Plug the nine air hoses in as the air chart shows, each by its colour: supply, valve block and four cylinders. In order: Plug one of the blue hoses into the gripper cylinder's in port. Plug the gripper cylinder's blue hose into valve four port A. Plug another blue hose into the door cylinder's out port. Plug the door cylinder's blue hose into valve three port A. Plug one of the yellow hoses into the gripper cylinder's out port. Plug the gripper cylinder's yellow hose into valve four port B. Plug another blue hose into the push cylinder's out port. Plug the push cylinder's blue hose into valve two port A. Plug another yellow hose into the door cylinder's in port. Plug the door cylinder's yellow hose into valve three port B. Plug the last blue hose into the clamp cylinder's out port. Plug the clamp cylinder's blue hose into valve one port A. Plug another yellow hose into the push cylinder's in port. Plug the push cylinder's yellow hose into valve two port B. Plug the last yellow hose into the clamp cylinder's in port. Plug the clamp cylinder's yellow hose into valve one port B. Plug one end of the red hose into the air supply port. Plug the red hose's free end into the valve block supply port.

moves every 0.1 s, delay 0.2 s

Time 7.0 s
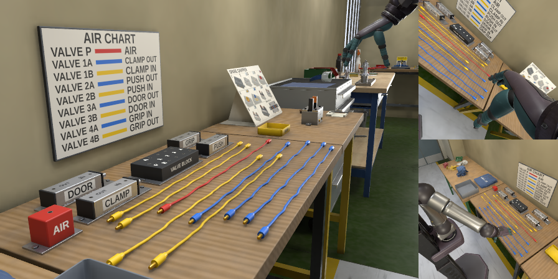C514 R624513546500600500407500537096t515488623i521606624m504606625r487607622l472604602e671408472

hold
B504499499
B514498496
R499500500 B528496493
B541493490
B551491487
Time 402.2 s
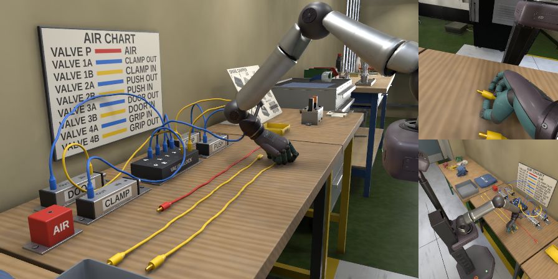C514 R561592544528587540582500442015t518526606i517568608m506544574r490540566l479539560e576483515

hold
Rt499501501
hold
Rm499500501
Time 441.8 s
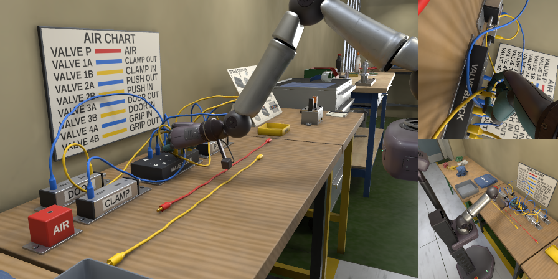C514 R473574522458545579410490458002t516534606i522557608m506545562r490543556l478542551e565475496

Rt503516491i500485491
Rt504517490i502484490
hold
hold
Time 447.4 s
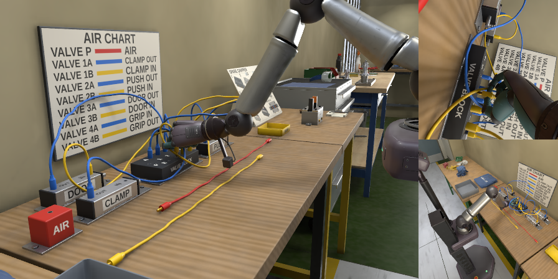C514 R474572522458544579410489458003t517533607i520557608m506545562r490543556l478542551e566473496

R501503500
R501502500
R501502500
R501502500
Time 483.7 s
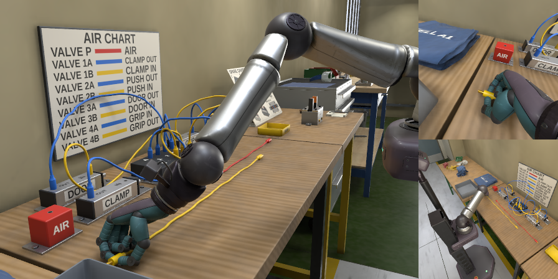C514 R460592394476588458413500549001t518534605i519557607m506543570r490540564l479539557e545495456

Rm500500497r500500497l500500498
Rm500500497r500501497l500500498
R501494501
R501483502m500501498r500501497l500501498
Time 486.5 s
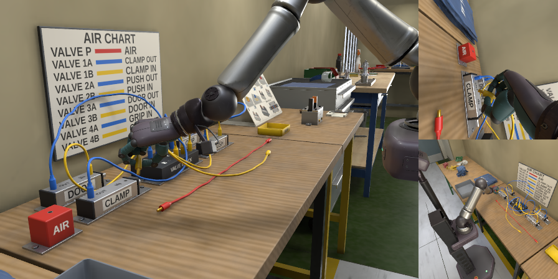C514 R460563450455579541413472459003t518534606i518558608m506545563r490544555l478542551e562464468

R494499531519489504500
R490504528519489503500
R485510525519488503500
R482515519519488504500t499506497i502491495
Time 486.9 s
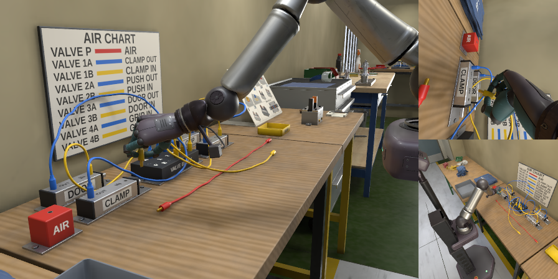C514 R458562461446566552421480442003t518534606i518558608m506545563r490544555l478542551e563464473

R480517515518489504500
R481517511516490504500t499507497
R485514508514492503500e487523506
R490511506510494502500t500506497e491518506
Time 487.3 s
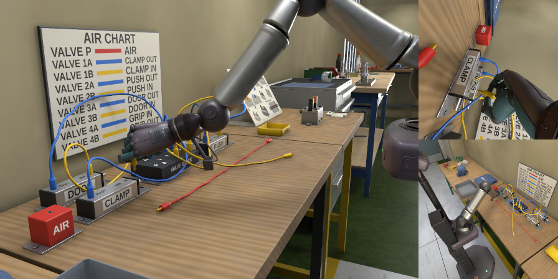C514 R451567468436551557430492429003t518534606i519558608m506545563r490544555l478542551e559471476

R494507504507496501500e494512504
R497503503503497501500e497507502
hold
hold
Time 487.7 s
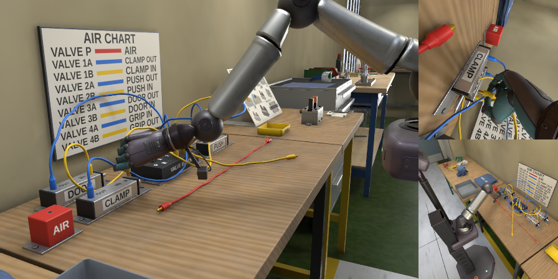C514 R447570470431543558436500423003t518534606i519558608m506545563r490544555l478542551e555477477

hold
hold
hold
hold
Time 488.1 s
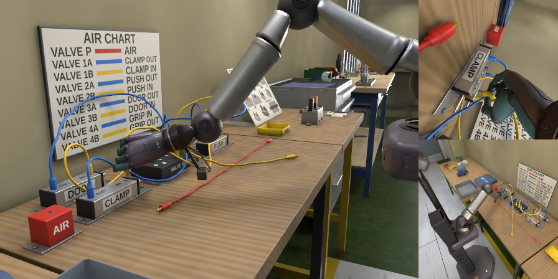C514 R446570470430542557437500423003t518534606i519558608m506545563r490544555l478542551e555478478

hold
R501500500
R500502501500500501500
R499504502500500502500
R499505502
R499505501500500502500
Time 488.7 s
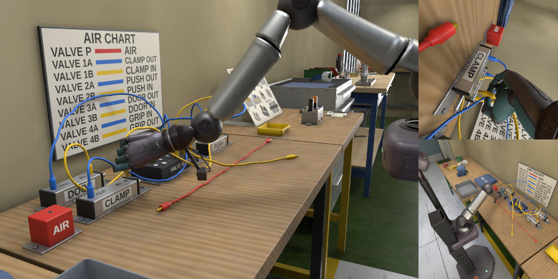C514 R446571470430542557437500423003t518534606i519558608m506545563r490544555l478542551e555478478

R500504501
R501503500
R501502500
R501502500
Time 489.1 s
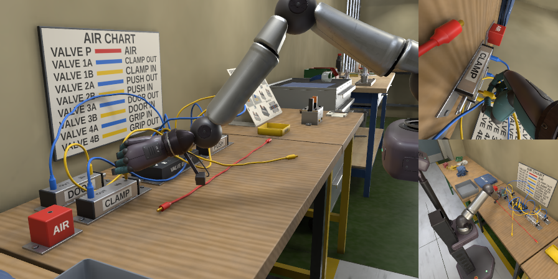C514 R445573471429541557437498423003t518534606i519558608m506545563r490544555l478542551e553481478

R501502500
R502502501
R502502501
R502503501t500507497
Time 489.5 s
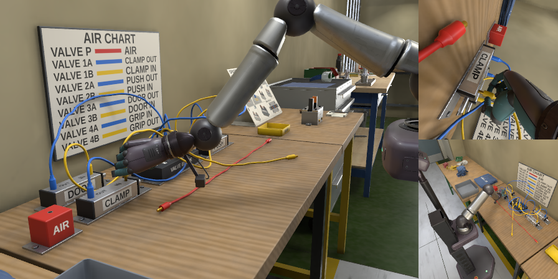C514 R445574471429541557437498423003t518534606i519558608m506545563r490544555l478542551e553482478

R501505501
R501505501t501508496i501490494
R501499500t502510495i502488493
Rt502511494i502487492
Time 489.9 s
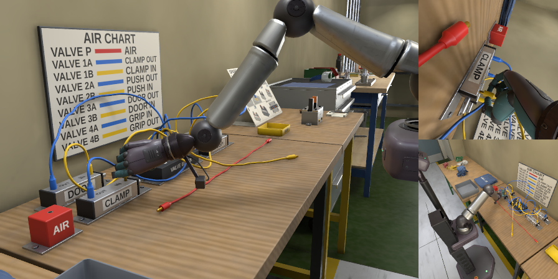C514 R445575471429540557437498423003t517534606i519558608m506545563r490544555l478542551e553483478

R502498501t502511495
hold
Rt501512494i495488493
hold
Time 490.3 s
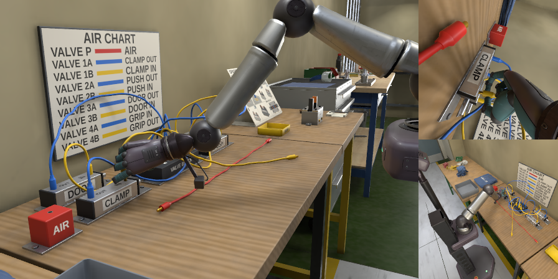C514 R445574470429540557437498423002t518534605i525557608m506545563r490544555l478542551e553482478

hold
Rt501514493i494486491
Rt502516492i495484490
R503500502i496483489
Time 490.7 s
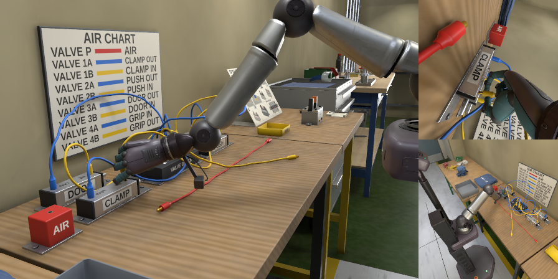C514 R445574470428540557437497423002t518535605i527557609m506545563r490544556l478542551e553482478

Ri501482489
Rt503513494i503484491
Rt502509496i501489494m500500499
Rt502507497i502491495
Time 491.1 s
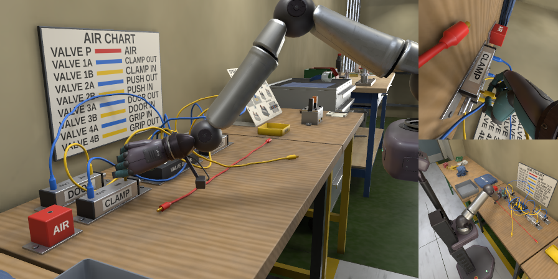C514 R446575471429541557437498423002t517535605i519558609m506545563r490544556l478542551e553482478

hold
hold
hold
R502497501
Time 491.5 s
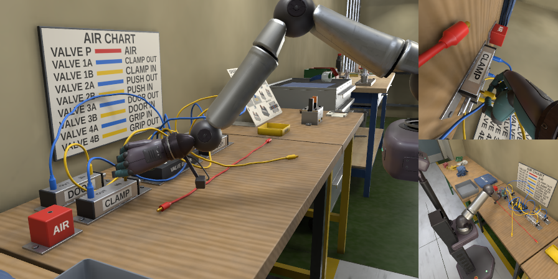C514 R445575471429541557437498423002t517534606i519558609m506545562r490544556l478542551e553482478

R503494502
R504492503
R504492503
hold
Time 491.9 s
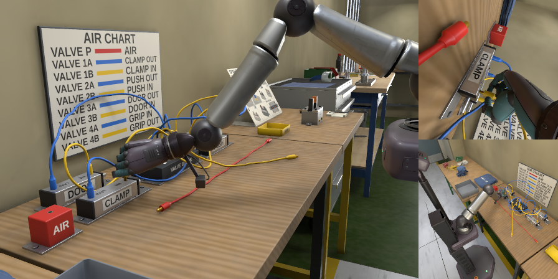C514 R446574471429541557437498423003t517534606i519558609m506545562r490544556l478542551e553481479

hold
hold
hold
hold
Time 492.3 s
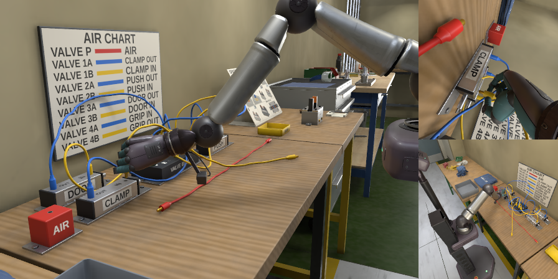C514 R446572471429541557437498423003t517534606i519558609m506545562r490544556l478542551e554480479

R501499500499500500500
R500499499498500497500
R500500498498500495500
R500501498498500495500
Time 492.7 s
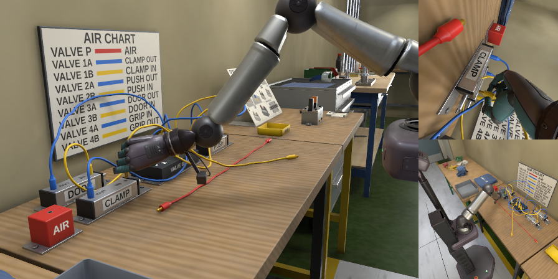C514 R446572471429541557437498423003t517534606i519558609m506545562r490544556l478542551e554480479

R501503498
R501503500
R501502500
R501502501
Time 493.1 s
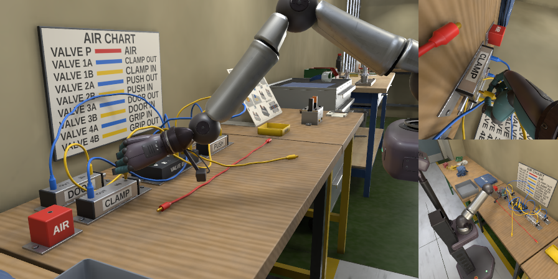C514 R446573471431546556437499423003t517534606i519558609m506545562r490544556l478542551e554480478

hold
R502502500
R502502500
R501503500
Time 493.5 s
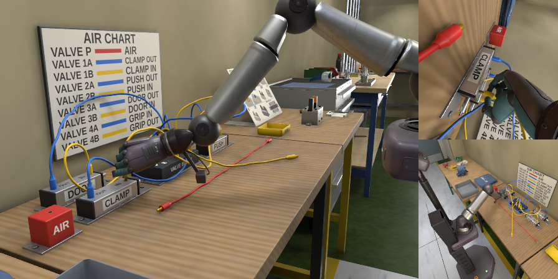C514 R446574471431546556437499423003t517534606i519558609m506545562r490544556l478542551e554480478

R501504501
R501505501t501509496i502490494m500500501
R501506501t502510495i502488493
R501499500t502513494i502486492
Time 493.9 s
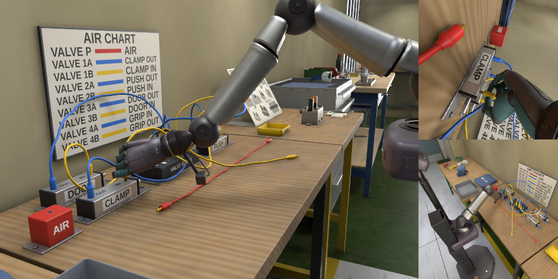C514 R446575471431546556437499423002t516534605i519558609m506545562r490544556l478542551e553481478

R502498501i501485491
Rt503513494
hold
hold
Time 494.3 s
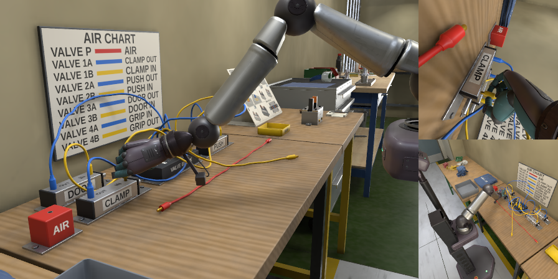C514 R446575470431546556437499423002t516535605i518558608m506545563r490544556l478542551e553481478

hold
Rt502514493
R502500501t503517491i502481488
R503503502501500500500t505525484i504475481r499500500
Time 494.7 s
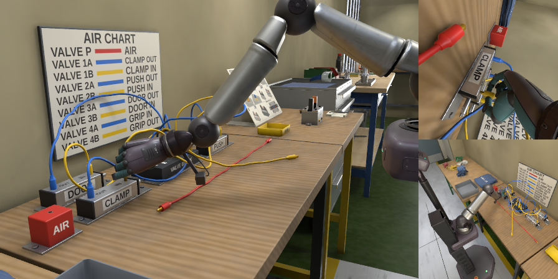C514 R445575470431546556437499423002t516535605i520558609m506545563r490544556l478542551e553481478

R504506503t505525483i505474480
R505509503
R505511504
R504513504
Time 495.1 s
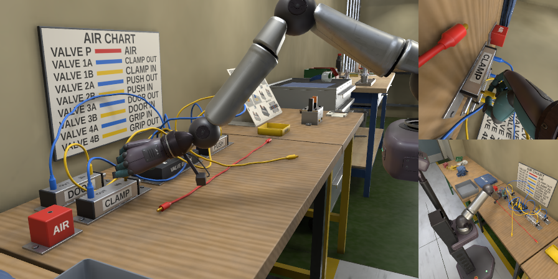C514 R446576471431545556437500423001t516536605i518558608m506545563r490543556l478542551e553481478

R505514504
R505515504
R505517504501500499500
R505517504
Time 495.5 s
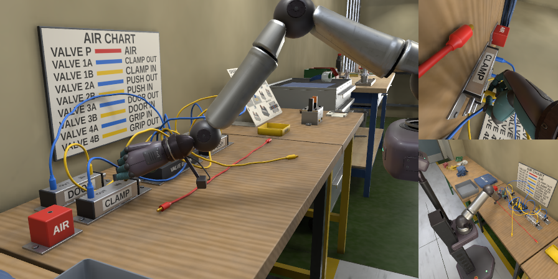C514 R446577471431545556437499423000t516537604i518560608m506545563r489543556l478542551e552483479

R505514503
R504510502
R503505500
R503502499
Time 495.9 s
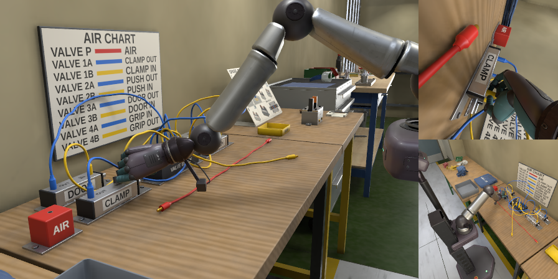C514 R446579472430544557436499423000t514538603i518561609m506545563r489543556l478542551e552484479

R502499499
hold
hold
hold
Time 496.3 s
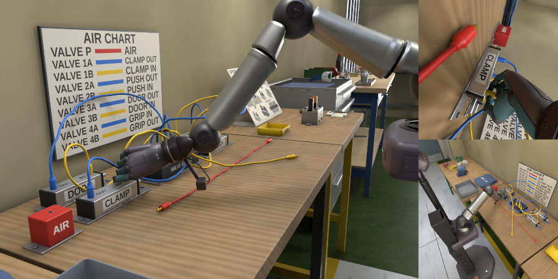C514 R446578471431545557436500423000t516538604i518560609m506545563r489543556l478542551e552484478

R502497500
R502495500
hold
R502495500
hold
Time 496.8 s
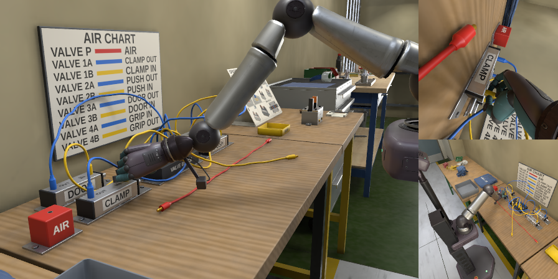C514 R446578471431545557436500423000t516538604i518560609m506545563r489543556l478542551e552483478

hold
R502495499
R502494499
hold
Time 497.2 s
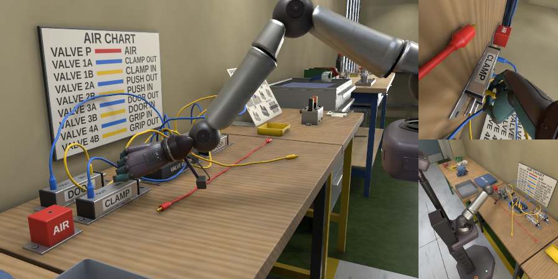C514 R446578471431545557436500423000t517538604i518560609m506545563r489543556l478542551e552483478

hold
R502499500500500500500
hold
hold
hold
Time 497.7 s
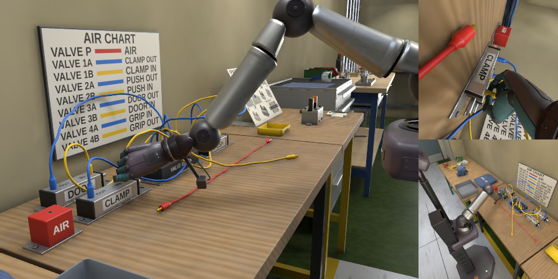C514 R446578471431545557436501423000t517538604i518560609m506545563r489543556l478542551e552482478

R501499500
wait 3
Rt503517490i505478486
Rt500505498i501493497
Rt500499500i500501500
Rt500497500i499503500
